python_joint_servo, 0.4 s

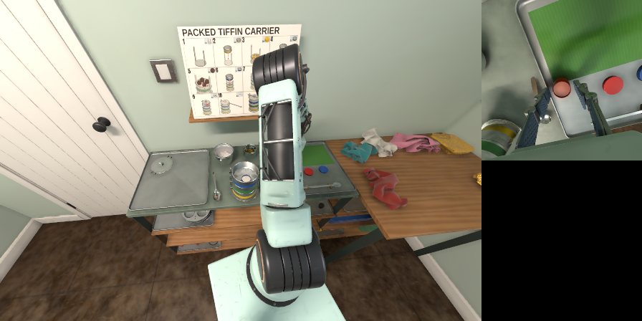R joints 14 46 -31 101 32 43 -45, 432 -306 42, -1 0 -100, -29 -96 0, 58. Torso joints 353. Base. Head -20 48. Camera -6 108 688, 63 -23 -74, -34 -94 0
arm.servo_j([0.247, 0.798, -0.538, 1.755, 0.558, 0.753, -0.777])
arm.gripper.move(0.058)
torso.move(0.353)
base.move(0.000, 0.000, 0.000)
head.move(-0.349, 0.839)

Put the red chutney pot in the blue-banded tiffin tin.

arm.servo_j([0.263, 0.796, -0.526, 1.762, 0.570, 0.740, -0.795])
arm.gripper.move(0.036)
